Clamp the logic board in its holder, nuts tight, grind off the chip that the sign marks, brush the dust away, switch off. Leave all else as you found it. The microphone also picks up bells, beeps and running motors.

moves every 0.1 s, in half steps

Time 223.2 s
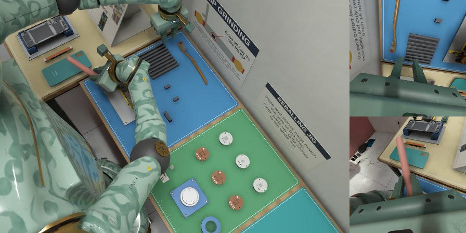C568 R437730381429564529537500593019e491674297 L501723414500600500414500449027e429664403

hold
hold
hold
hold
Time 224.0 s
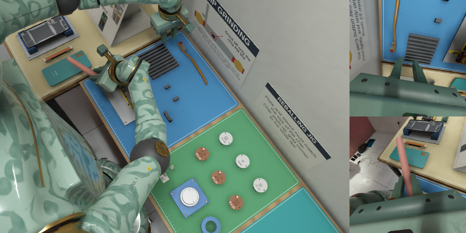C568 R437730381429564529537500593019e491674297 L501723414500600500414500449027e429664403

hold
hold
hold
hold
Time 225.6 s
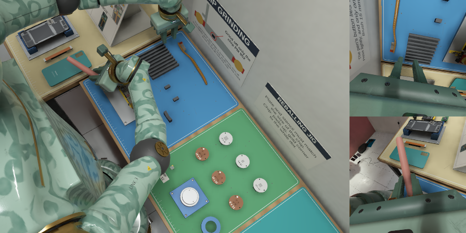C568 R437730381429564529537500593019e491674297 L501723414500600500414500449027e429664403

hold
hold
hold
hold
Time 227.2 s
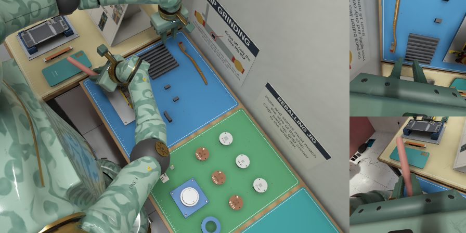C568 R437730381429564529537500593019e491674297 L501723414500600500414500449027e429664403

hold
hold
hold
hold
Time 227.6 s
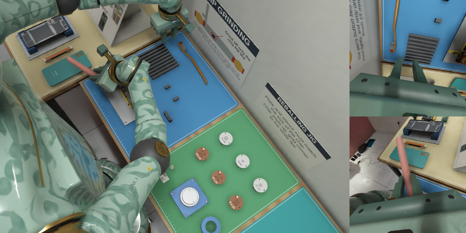C568 R437730381429564529537500593019e491674297 L501723414500600500414500449027e429664403

hold
hold
hold
hold
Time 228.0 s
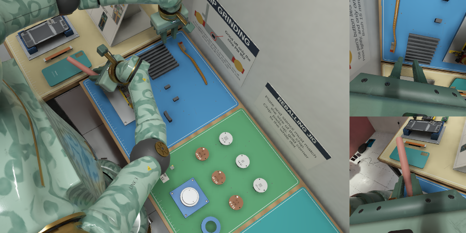C568 R437730381429564529537500593019e491674297 L501723414500600500414500449027e429664403

hold
hold
hold
hold
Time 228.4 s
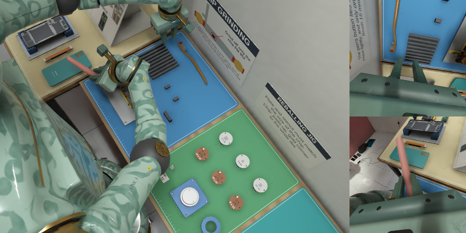C568 R437730381429564529537500593019e491674297 L501723414500600500414500449027e429664403

hold
hold
hold
hold
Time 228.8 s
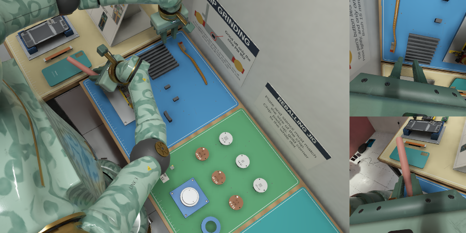C568 R437730381429564529537500593019e491674297 L501723414500600500414500449027e429664403

hold
hold
hold
hold
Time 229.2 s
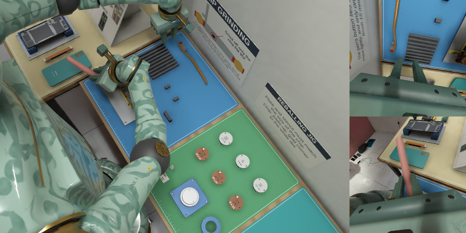C568 R437730381429564529537500593019e491674297 L501723414500600500414500449027e429664403

hold
hold
hold
hold
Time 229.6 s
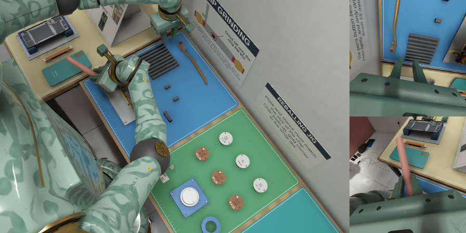C568 R437730381429564529537500593019e491674297 L501723414500600500414500449027e429664403

hold
hold
hold
hold
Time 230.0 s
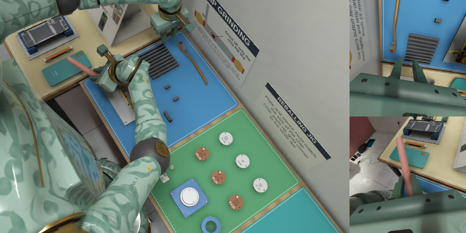C568 R437730381429564529537500593019e491674297 L501723414500600500414500449027e429664403

hold
hold
hold
hold
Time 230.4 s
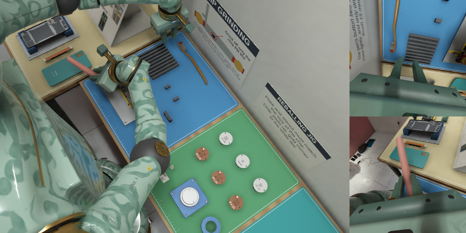C568 R437730381429564529537500593019e491674297 L501723414500600500414500449027e429664403

hold
hold
hold
hold
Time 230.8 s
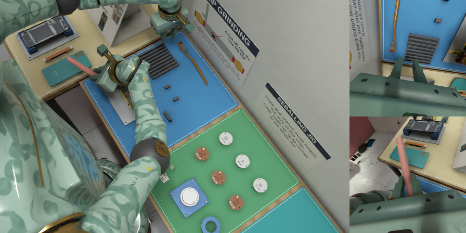C568 R437730381429564529537500593019e491674297 L501723414500600500414500449027e429664403

hold
hold
hold
hold
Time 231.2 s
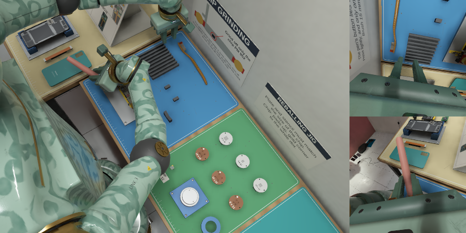C568 R437730381429564529537500593019e491674297 L501723414500600500414500449027e429664403

hold
hold
hold
hold
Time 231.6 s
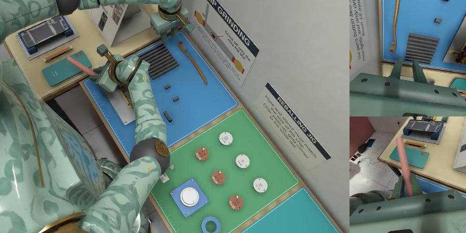C568 R437730381429564529537500593019e491674297 L501723414500600500414500449027e429664403

hold
hold
hold
hold
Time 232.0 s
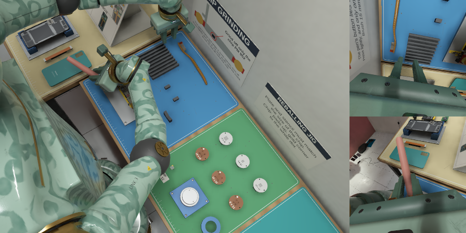C568 R437730381429564529537500593019e491674297 L501723414500600500414500449027e429664403

hold
hold
hold
R499466498
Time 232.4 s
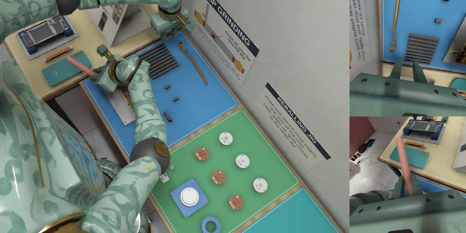C568 R437729381429564528537500593019e491674297 L501723414500600500414500449027e429664403

R506438494501496497500
R538448474500480488500
R572480453502464478500
R593504441502456471500
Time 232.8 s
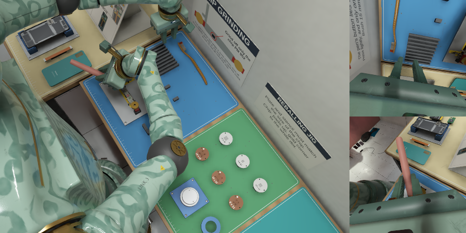C568 R447721375433572518521495598019e501668296 L501723414500600500414500449027e429664403

R600516438503452469500
R601522435502452467500
R602522437500452468500
R604522436500452468500
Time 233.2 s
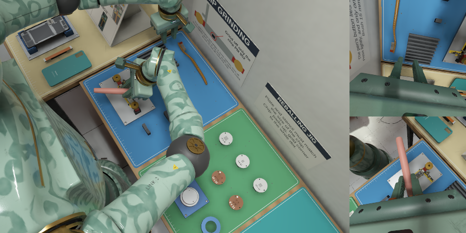C568 R468726362448585499486492599019e511660295 L501723414500600500414500449027e429664403

R607522436502450467500
R606522439502450467500
R600522442501454470500
R582536454502464474500
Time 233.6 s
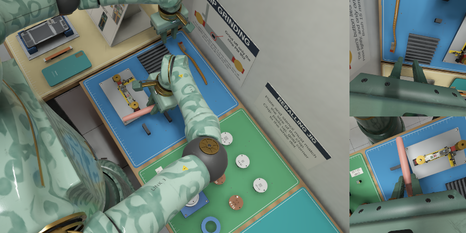C568 R489731350470595487453497588019e519652291 L501723414500600500414500449027e429664403

R558550468501474481500
R529552482500486491500
R510544492
R500530500
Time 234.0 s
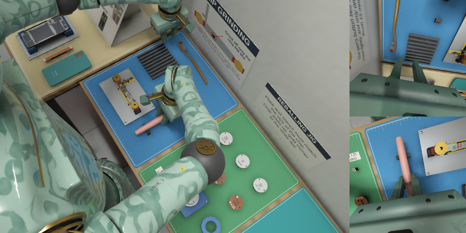C568 R494741347477596485445500584019e518655291 L501723414500600500414500449027e429664403

R500518500501500497500
R500508500505500493500
R500502500508500489500
R501500502511500483500
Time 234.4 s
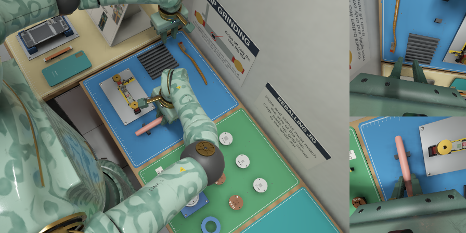C568 R494743347482598488445500584019e518655290 L501723414500600500414500449027e429664403

R503500501513500479500
R501500502517500477500
R501500502516500475500
R501500502515500478500
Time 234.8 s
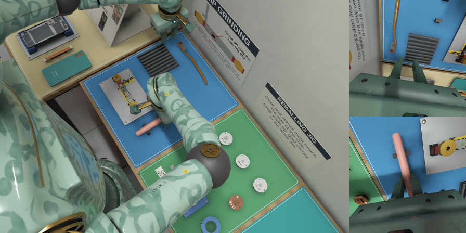C568 R495742347499600499445500584019e520653289 L501723414500600500414500449027e429664403

R501500502513500479500
R501500502510500485500
R500500500506500490500
hold
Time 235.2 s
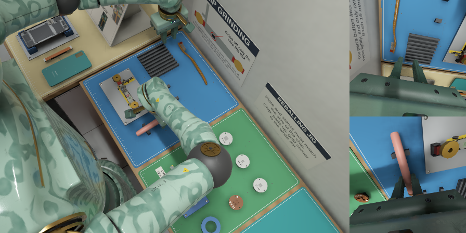C568 R495743347509599506445500584019e521652289 L501723414500600500414500449027e429664403

hold
hold
hold
hold
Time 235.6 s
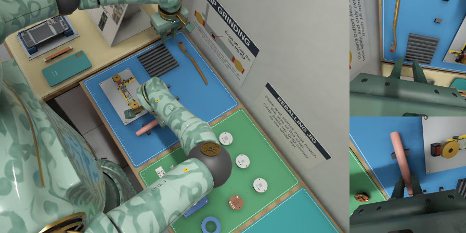C568 R495743347509599506445500584019e521652289 L501723414500600500414500449027e429664403

R500468500
R498438501501502502500
R484422509500508512500
R469428515497516524500
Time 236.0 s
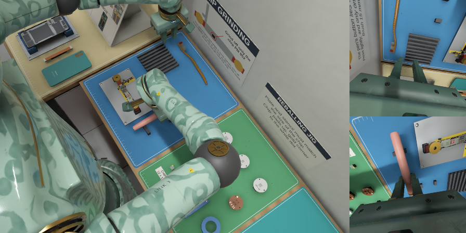C568 R493731348504600506449497586019e524646288 L501723414500600500414500449027e429664403

R458448523494522535500
R450472530496526543500
R445484533496530546500
R445484533496530546500
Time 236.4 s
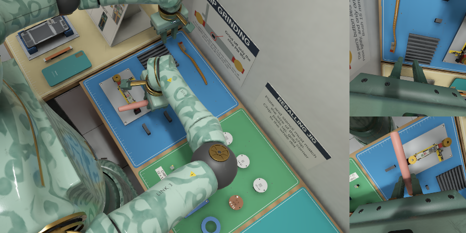C568 R483724355475597504469488594019e523649288 L501723414500600500414500449027e429664403

R443482534496530546500
R445482533497530545500
R446482535497530545500
R448482534497530545500
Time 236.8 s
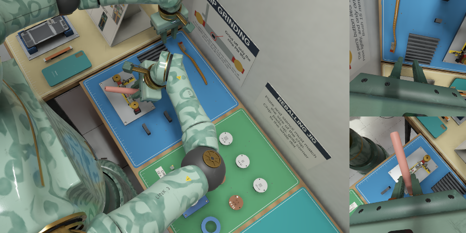C568 R471721362446584510495485599019e519658288 L501723414500600500414500449027e429664403

R449480535496530546500
R449480535496530546500
R449480535497530545500
R449480535497530545500
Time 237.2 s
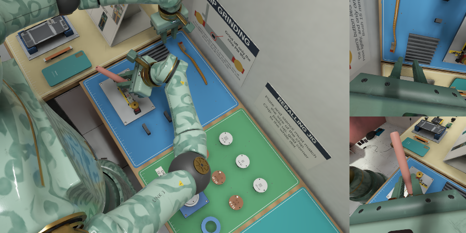C568 R461716370425563521520491597019e512667287 L501723414500600500414500449027e429664403

R453484535496528543500
R458492532496526539500
R472516520498518526500
R487538510500510512500
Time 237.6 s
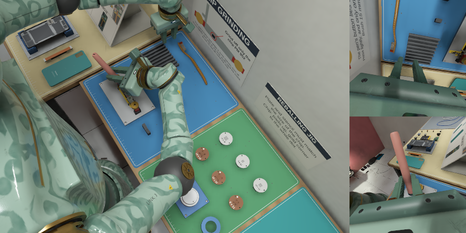C568 R454717375417544533536500593019e504675287 L501723414500600500414500449027e429664403

R495544503
R498540501500500500500
R499524498
hold
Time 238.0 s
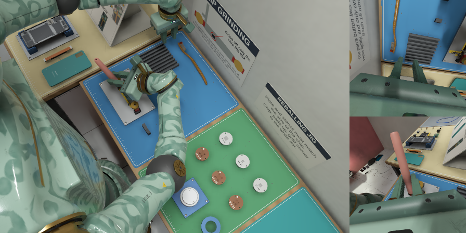C568 R453724376416544533537500593019e500677289 L501723414500600500414500449027e429664403

hold
hold
R500500500
hold
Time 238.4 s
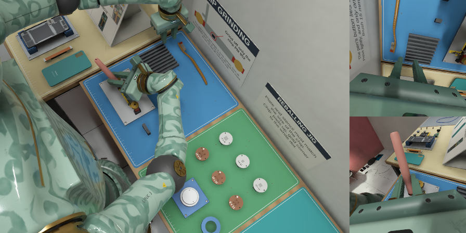C568 R453724376416544533537500593019e500677288 L501723414500600500414500449027e429664403

hold
hold
hold
hold
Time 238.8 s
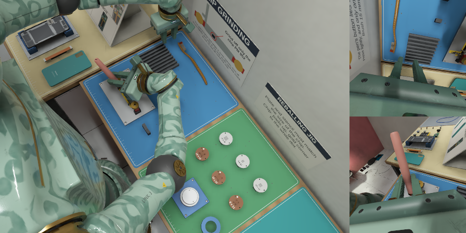C568 R453724376416544533537500593019e500677289 L501723414500600500414500449027e429664403

hold
hold
hold
hold
